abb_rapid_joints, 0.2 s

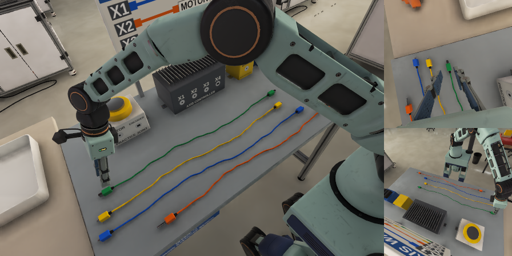R joints -35 53 9 70 11 47 -58, 495 494 95, -3 32 -95, 100 2 -2, 36. Torso joints 372. Base. Camera 59 392 651, 58 -30 -76, -56 -83 -9
MoveAbsJ [-35.3,52.8,9.2,69.8,10.9,47.0,-57.5], vmax, fine, tool0;
g_MoveTo 36.3;
Set_torso [372.4];
Set_base [0.0,0.0,0.0];

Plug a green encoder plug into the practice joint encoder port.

MoveAbsJ [-35.8,54.1,9.6,68.1,10.5,46.4,-58.4], vmax, fine, tool0;
Set_base [-0.1,0.0,0.0];
